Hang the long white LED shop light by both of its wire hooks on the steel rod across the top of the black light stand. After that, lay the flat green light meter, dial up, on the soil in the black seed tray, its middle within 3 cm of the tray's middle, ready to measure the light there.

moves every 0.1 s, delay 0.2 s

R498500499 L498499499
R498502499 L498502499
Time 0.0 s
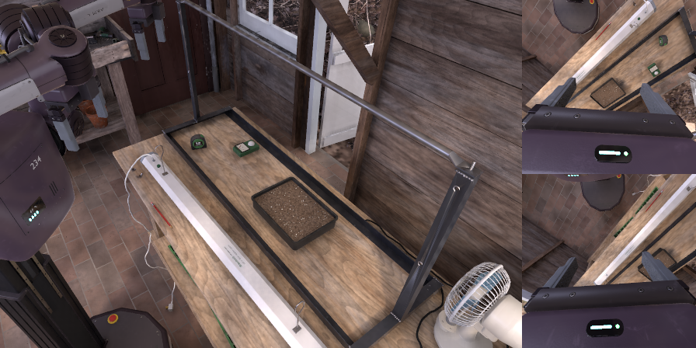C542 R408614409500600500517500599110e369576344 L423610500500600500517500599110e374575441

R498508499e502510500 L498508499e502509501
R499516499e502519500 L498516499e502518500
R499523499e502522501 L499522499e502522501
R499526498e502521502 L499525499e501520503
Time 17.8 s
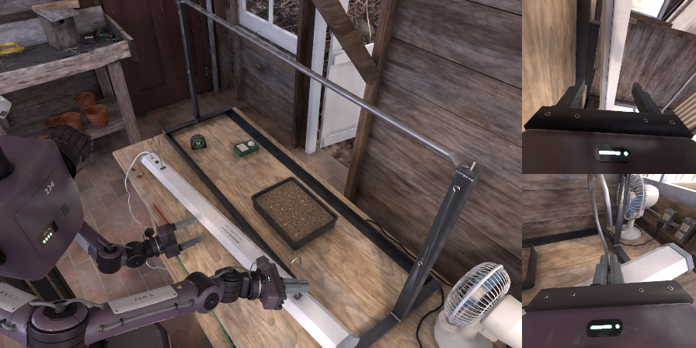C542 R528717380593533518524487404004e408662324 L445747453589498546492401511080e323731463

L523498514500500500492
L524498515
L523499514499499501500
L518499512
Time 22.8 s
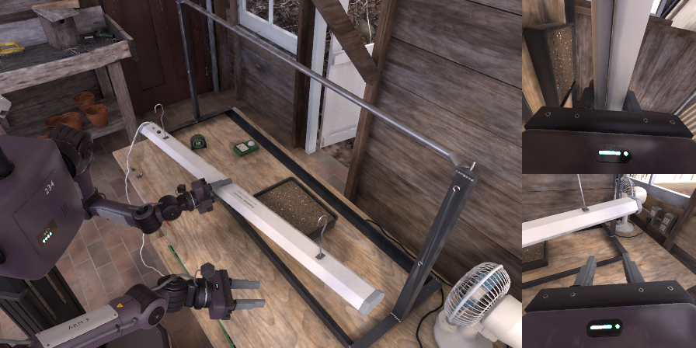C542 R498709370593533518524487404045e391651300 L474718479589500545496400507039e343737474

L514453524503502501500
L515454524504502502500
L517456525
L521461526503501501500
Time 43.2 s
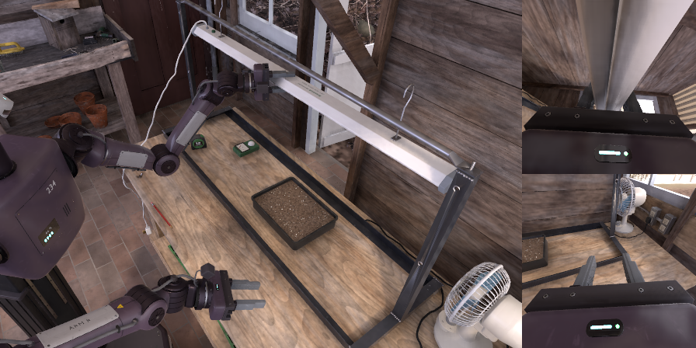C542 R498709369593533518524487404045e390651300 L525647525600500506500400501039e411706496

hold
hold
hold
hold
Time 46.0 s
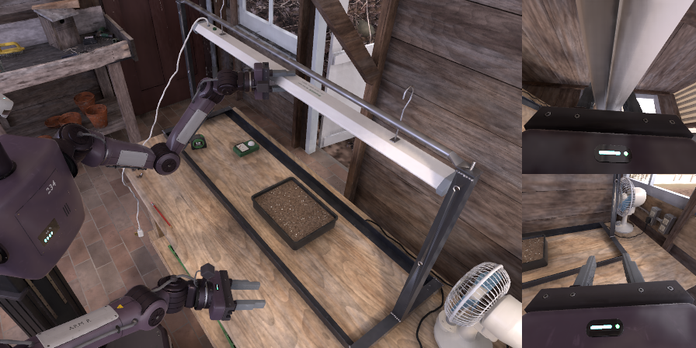C542 R498709369593533518524487404045e390651300 L525647525600500504500400500039e411705497

hold
hold
hold
hold
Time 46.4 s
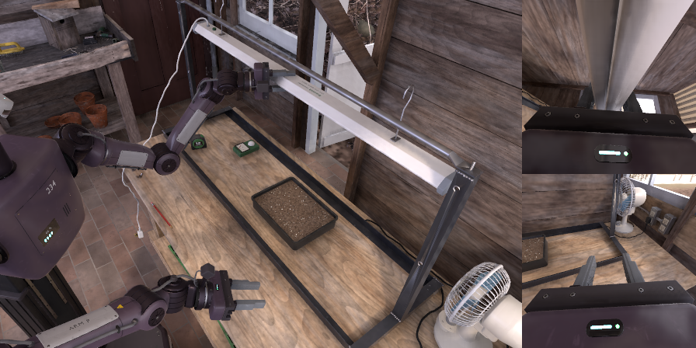C542 R498709369593533518524487404045e390651300 L525647525600500505500400500039e411705497

hold
hold
hold
hold
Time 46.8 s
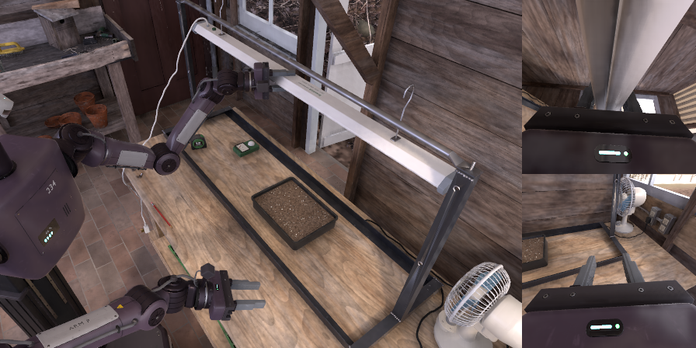C542 R498709369593533518524487404045e390651300 L525647525600500505500400500039e411705497

hold
hold
hold
hold
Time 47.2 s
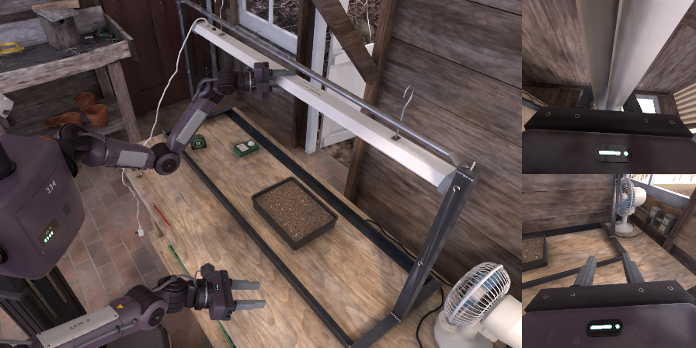C542 R498709369593533518524487404045e390651300 L525647525600500505500400500039e411705497

hold
hold
L493497494
L488497491
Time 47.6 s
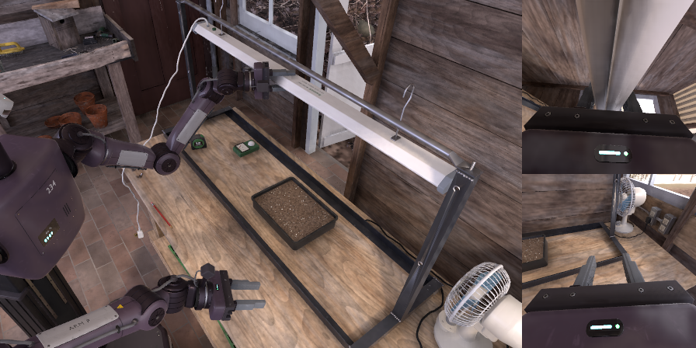C542 R498709369593533518524487404045e390651300 L525647525600500505500400500039e411705497

L484497489
L482498488
L483500487501502500500e497510492
L485502488e497509492
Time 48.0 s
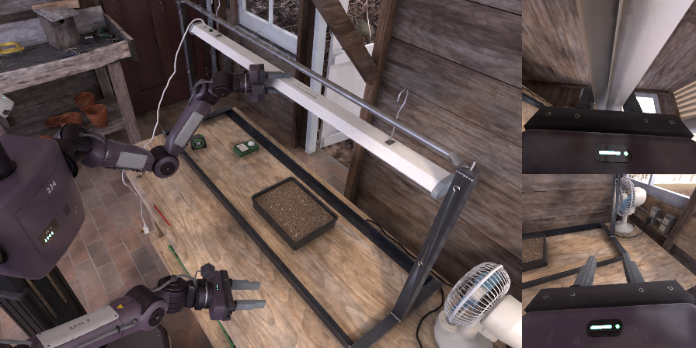C542 R498709369593533518524487404045e390651300 L521647522600500505500400500039e410708496

L487503491
L489505493
L491506494
L492506494
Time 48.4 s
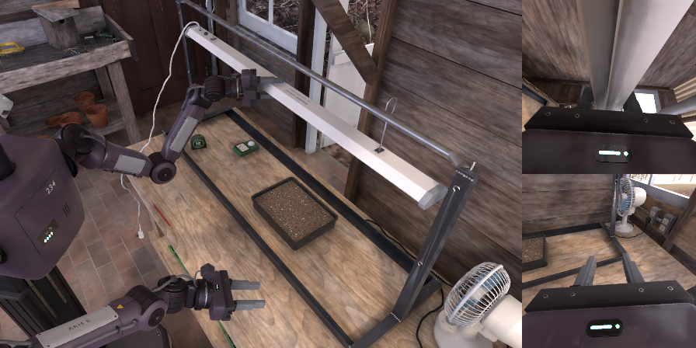C542 R498709369593533518524487404045e390651300 L516649518600500503500400499039e408713493

L494506496
L496506497
L497506498
L497507498
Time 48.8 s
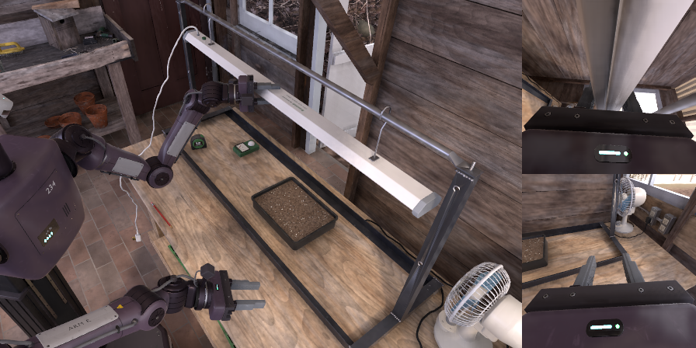C542 R498709369593533518524487404045e390651300 L513654517600500503500400499039e404716492

L497507498
L497506498
hold
L498499498
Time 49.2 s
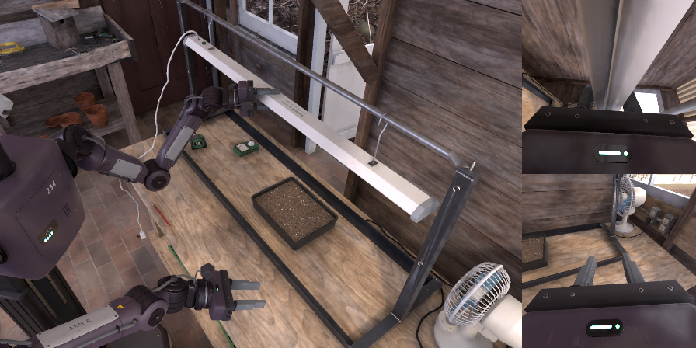C542 R498709369593533518524487404045e390651300 L513659516600500504500400500039e402719491

hold
hold
hold
hold
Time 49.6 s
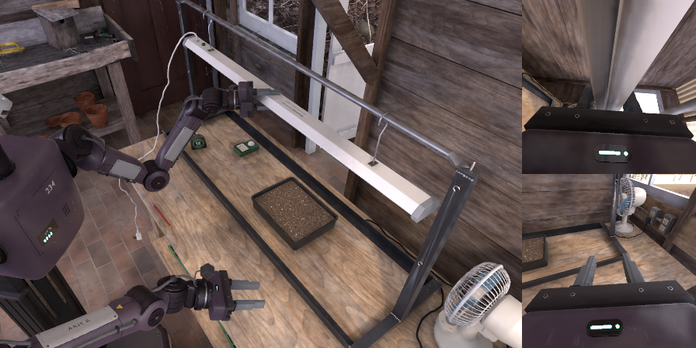C542 R498709369593533518524487404045e391651300 L513659516600500504500400500039e401720490

hold
hold
hold
hold
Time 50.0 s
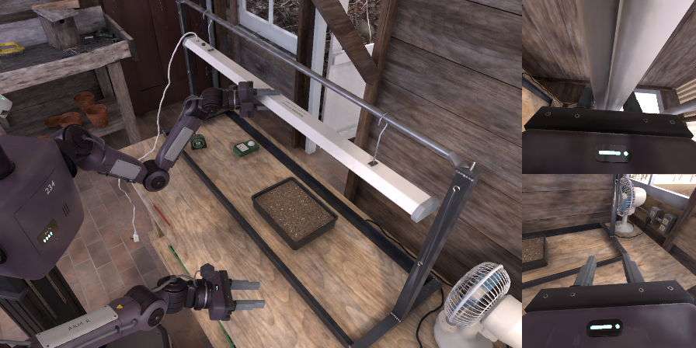C542 R498709369593533518524487404045e391651300 L513659516600500504500400500039e401720491

hold
hold
hold
hold
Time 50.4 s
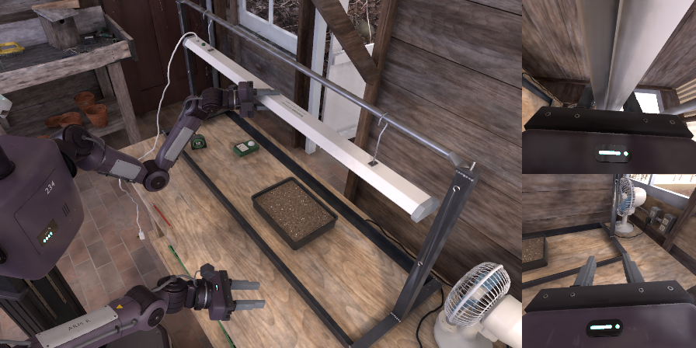C542 R498709369593533518524487404045e391651300 L513659516600500504500400500039e401720491

hold
hold
hold
hold
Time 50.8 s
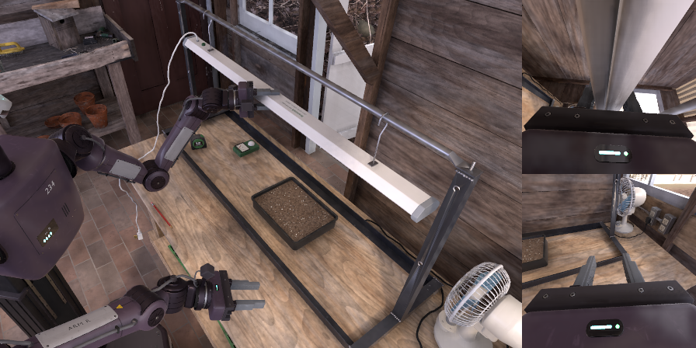C542 R498709369593533518524487404045e391651300 L513659516600500504500400500039e401720491

hold
hold
hold
hold
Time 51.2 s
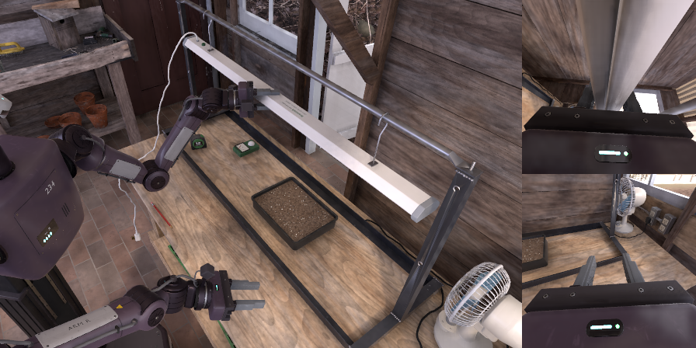C542 R498709369593533518524487404045e391651300 L513659516600500504500400500039e401720491

hold
hold
hold
hold
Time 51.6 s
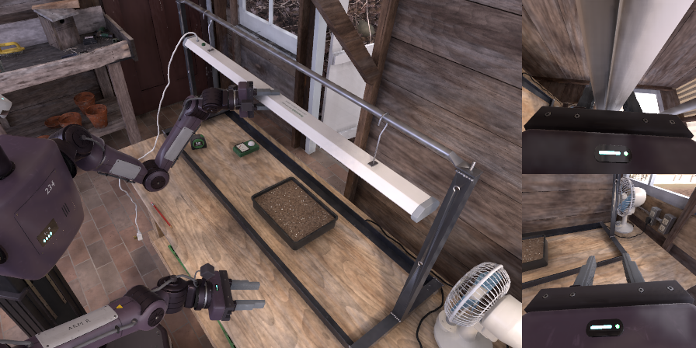C542 R498709369593533518524487404045e391651300 L513659516600500504500400500039e401720491

hold
hold
hold
hold
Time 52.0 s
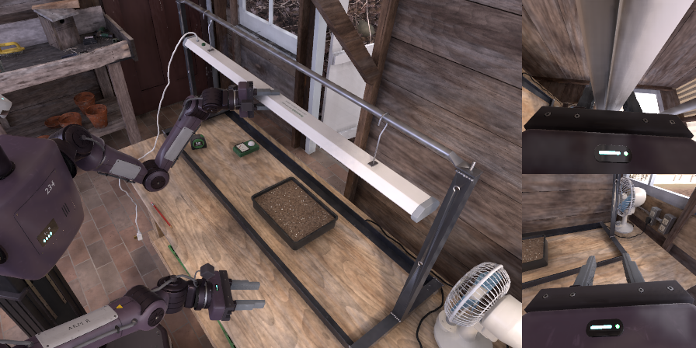C542 R498709369593533518524487404045e391651300 L513659516600500504500400500039e401720491

hold
hold
L498497499
hold
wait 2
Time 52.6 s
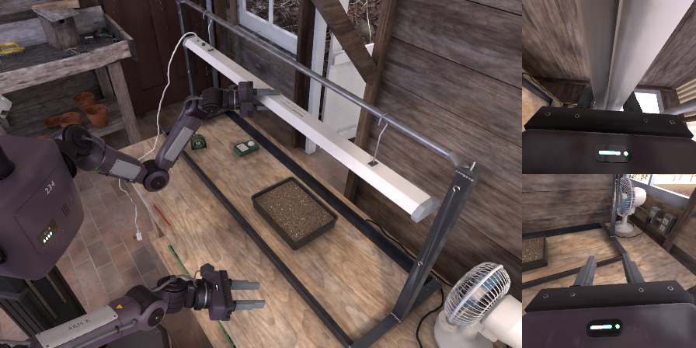C542 R498709369593533518524487404045e391651300 L513659516600500504500400500039e401720491

hold
hold
hold
hold
L498498499500500500531
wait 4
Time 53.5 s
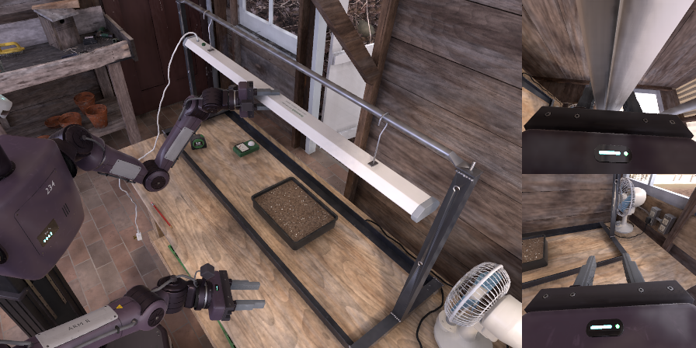C542 R498709369593532518524487404045e391651300 L513659516600500504500400500039e401720491

hold
hold
hold
hold
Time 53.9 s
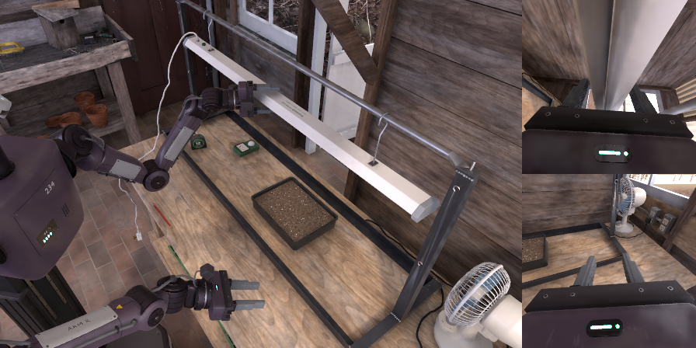C542 R498709369593532518524487404045e391651300 L513659516600500504500400500070e401719491

hold
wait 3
L499500499
hold
L498499499
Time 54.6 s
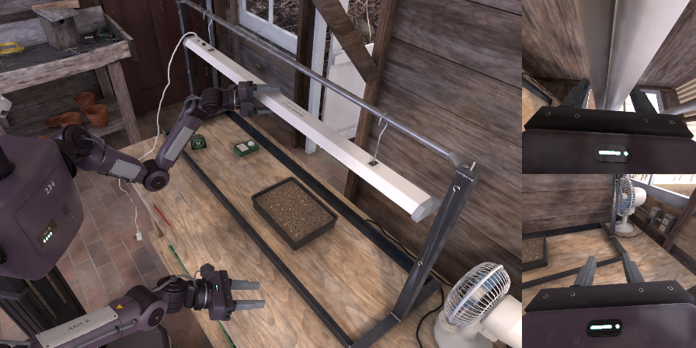C542 R498709369593533518524487404045e391651300 L513659516600500504500400500070e401719491

hold
hold
L488500499500500500503
L476500498500500500506
L464499497
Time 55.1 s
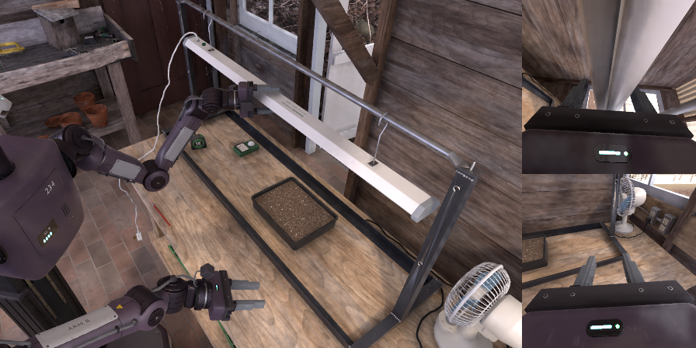C542 R498709369593533518524487404045e391651300 L512659516600500503500400500070e401720491

L454499497500500500510e486512495
L449500498501500500500e485511497
L450504500502501502504e484508503
L461517506506502506500e480505512
